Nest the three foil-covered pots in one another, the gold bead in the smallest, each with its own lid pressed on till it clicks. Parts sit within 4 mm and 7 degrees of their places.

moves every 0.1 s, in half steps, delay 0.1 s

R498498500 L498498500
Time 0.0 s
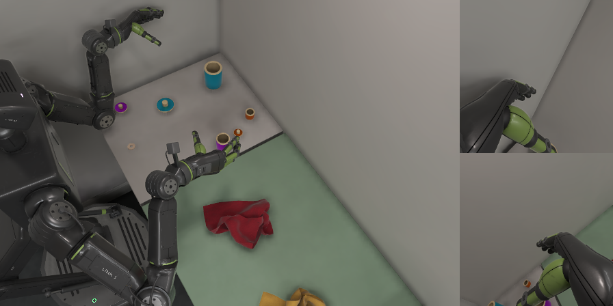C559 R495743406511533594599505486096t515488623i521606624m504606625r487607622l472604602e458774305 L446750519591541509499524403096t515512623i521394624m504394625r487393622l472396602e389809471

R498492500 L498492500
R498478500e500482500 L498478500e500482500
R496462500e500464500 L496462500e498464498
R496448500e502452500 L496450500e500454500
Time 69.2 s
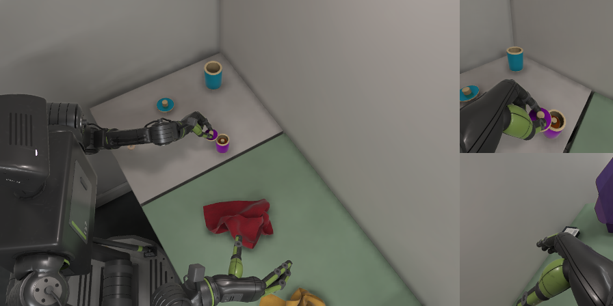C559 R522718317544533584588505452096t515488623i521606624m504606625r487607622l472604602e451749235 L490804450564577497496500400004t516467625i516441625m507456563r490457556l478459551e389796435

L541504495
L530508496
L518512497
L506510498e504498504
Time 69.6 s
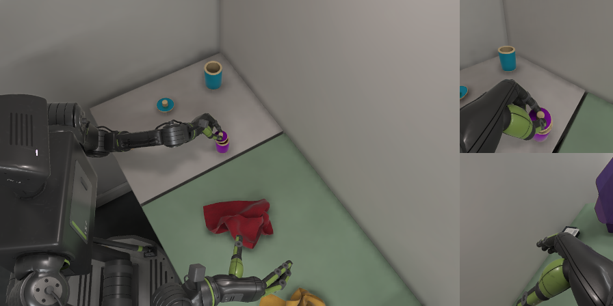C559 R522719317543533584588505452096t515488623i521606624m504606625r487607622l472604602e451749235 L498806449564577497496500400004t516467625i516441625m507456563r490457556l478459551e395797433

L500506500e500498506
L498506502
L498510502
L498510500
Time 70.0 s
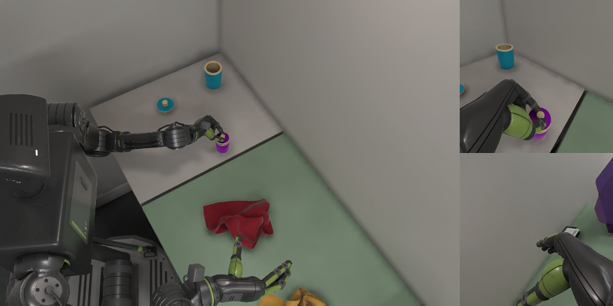C559 R521718317544533584588505452096t515488623i521606624m504606625r487607622l472604602e451749235 L499808449564577497496500400004t516467625i516441625m507456563r490457556l478459551e395797433

L498508500
L498504500
Lt501490497
Lt501489497i502510497
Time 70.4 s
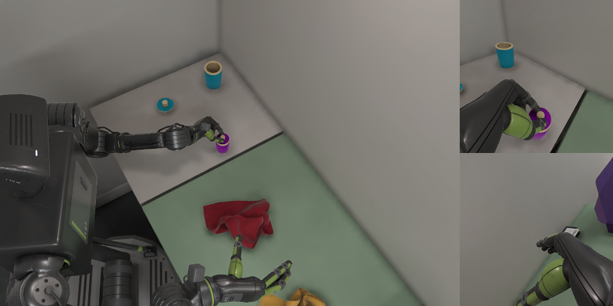C559 R521718317544533584588505452096t515488623i521606624m504606625r487607622l472604602e451749235 L499810449564576497496500400004t516467624i516441625m507456563r490457556l478459551e394797433

Lt501487496i502512496
L498504500t501485495i502514495
L498506500t501483494i502516494
L496510500t501483494i503517494
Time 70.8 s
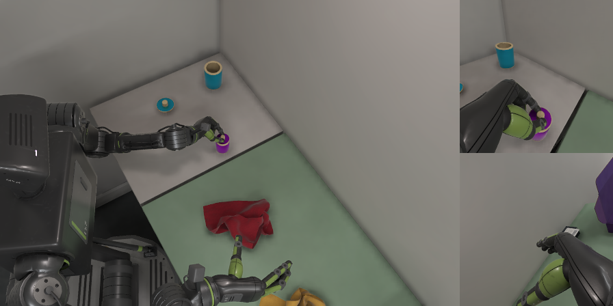C559 R522718317543533584588505452096t515488623i521606624m504606625r487607622l472604602e451749235 L499810449564576498496500400003t517466624i516441625m507456563r490457556l478459551e394797433

L496516500m500499499
L496518500
L498518500
hold
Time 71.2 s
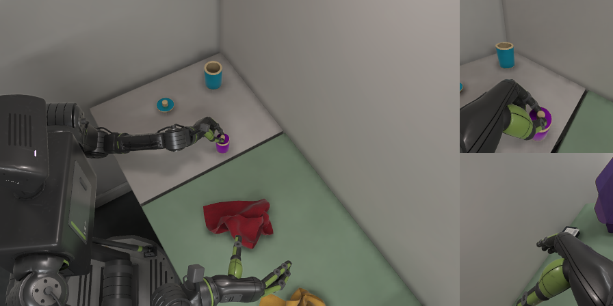C559 R521718317544533584588505452096t515488623i521606624m504606625r487607622l472604602e451749235 L498810449565576498496501400003t518466624i517441625m507455562r490457556l478459551e393797433

L500510500
L500502500
L500494500
L498484500
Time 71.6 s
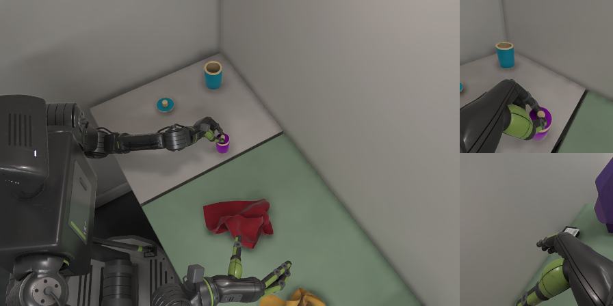C559 R522718317543533584588505452096t515488623i521606624m504606625r487607622l472604602e451749235 L499810449564577498496500400003t517466624i516441626m507455562r490457556l478459551e394798433

L498470500t501486496i502515495r500499499
L498462500t500491498i501510497
L498456500t500493498i500508497e517494513
L498456502i501508497m500500501
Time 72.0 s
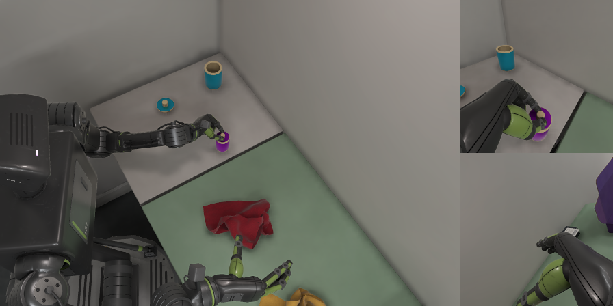C559 R522718317543533584588505452096t515488623i521606624m504606625r487607622l472604602e451749235 L499804449564577497496500400004t516467625i516441626m507455562r490457556l478459551e397797434

L498470502t501490497i502509497
Lt501488496i502511496
Lt501486496i502513496
Lt501485495i502515495
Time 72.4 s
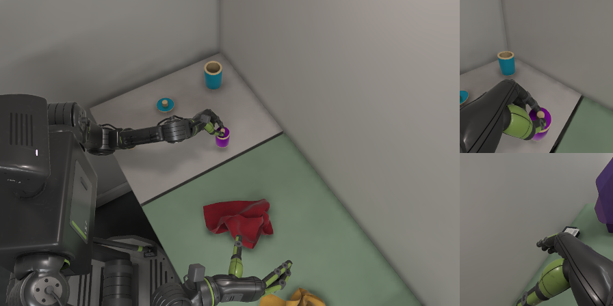C559 R522718317543533584588505452096t515488623i521606624m504606625r487607622l472604602e451749235 L499799449564577497496500400004t516466624i516441626m507455563r490457556l478459551e398797435

Lt501484495i502516494
Lt502483494i503518493m500500499
hold
L496498500
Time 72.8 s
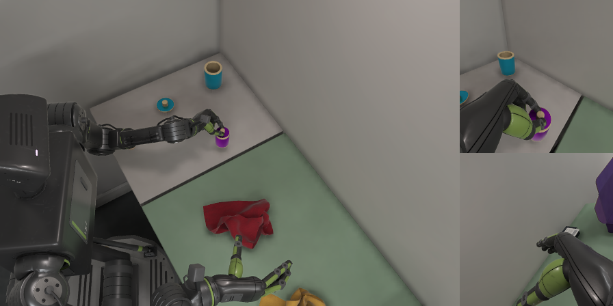C559 R522718317543533584588505452096t515488623i521606624m504606625r487607622l472604602e451749235 L499799449564577497496500400003t516466624i516441626m507455562r490457556l478459551e398797435

hold
hold
hold
L495490512
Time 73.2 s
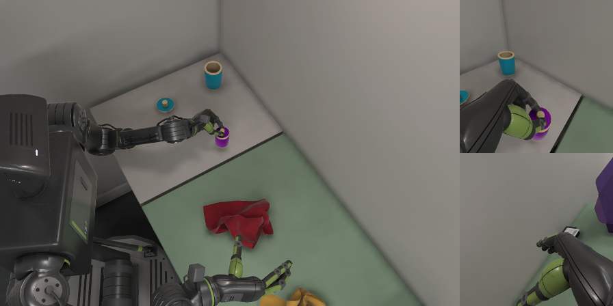C559 R522718317543533584588505452096t515488623i521606624m504606625r487607622l472604602e451749235 L498799449564577497496500400003t516466624i516441626m507455562r490457556l478459551e398797435

L494480526
L491470537500498500500
L490464547500494500500
L487456561500492500500e509484533
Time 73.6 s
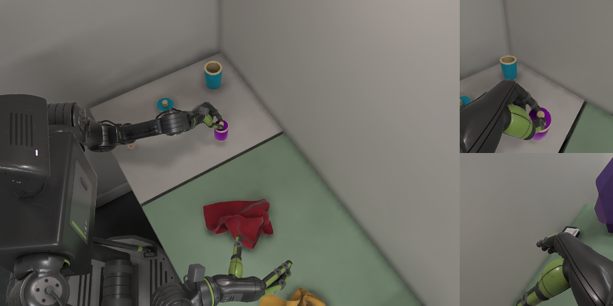C559 R522718317543533584588505452096t515488623i521606624m504606625r487607622l472604602e451749235 L497794457564577499498500400003t516466624i516441626m507455562r490457556l478459551e399795439

L486448573500492500500e511478541
L483446581500490500500e511476541
L483450587500490500500e509476539
L482458593500488500500e505476537
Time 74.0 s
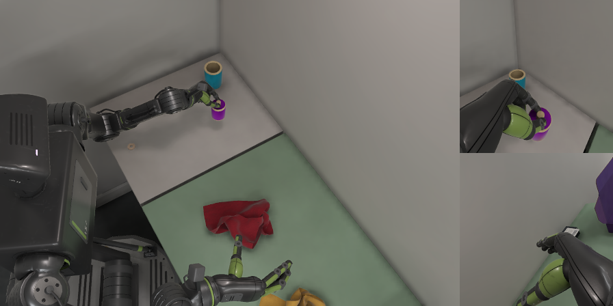C559 R522718317543533584588505452096t515488623i521606624m504606625r487607622l472604602e451749235 L494783474564577503505500400003t516466624i516441626m507455562r490457556l478459551e401790447

L482468595502488500500e499476534
L480482597502490500500e494480530
L480494599500490500500e492484523
L480500599500488498500t502486496i502515495e492484521
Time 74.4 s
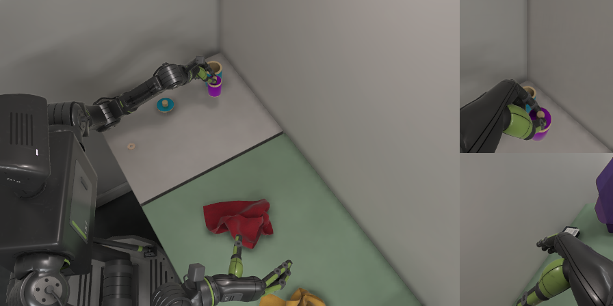C559 R522718317543533584588505452096t515488623i521606624m504606625r487607622l472604602e451749235 L490779496563577508512500401003t516466624i516441626m507455562r490457556l478459551e400785454

L480504597502488498500t502484495i503516494e494482522
L480508595502490500500t502483494i503517493
L481508591500490500500
L483506581500490500500
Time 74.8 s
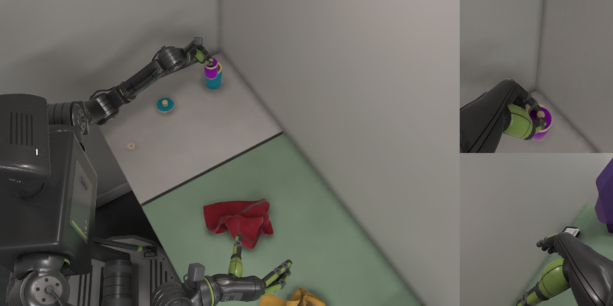C559 R522718317543533584588505452096t515488623i521606624m504606625r487607622l472604602e451749235 L486781517563577513520500402003t517466624i517441625m507455562r490457556l478459551e400781458

L487506565502492500500
L490504549502494500500
L491502535500496500500
L495498518t501486495i501515495
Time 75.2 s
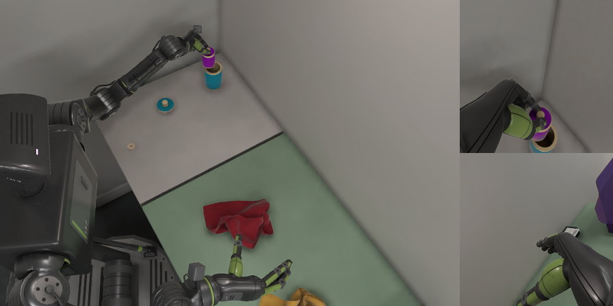C559 R522718317543533584588505452096t515488623i521606624m504606625r487607622l472604602e451749235 L484783530562577515524500403003t517466624i516441625m507455562r490457556l478459551e401779461

Lt501491497i501509497
L498496498t501493498i501508498
Lm500500501
Lr500501500
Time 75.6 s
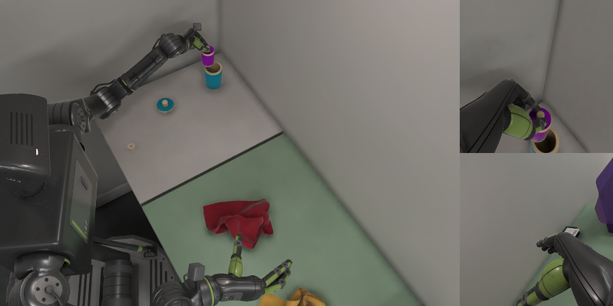C559 R522718317543533584588505452096t515488623i521606624m504606625r487607622l472604602e451749235 L484783530562577516525500403004t517467624i516440626m507455562r490457556l478459551e401779461

hold
L498496496
hold
L498496496e496496504
hold
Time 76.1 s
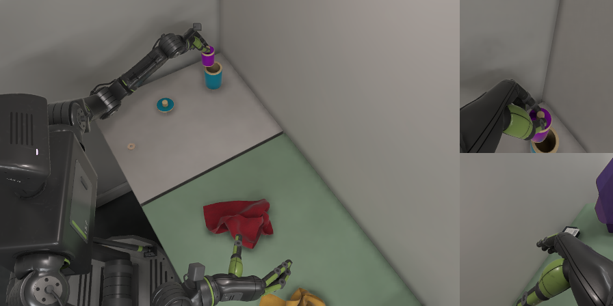C559 R522718317543533584588505452096t515488623i521606624m504606625r487607622l472604602e451749235 L484782530562577516525500403004t517467624i516441626m507455563r490458556l478459551e401778461

hold
hold
L509498487
L518500477502500498500
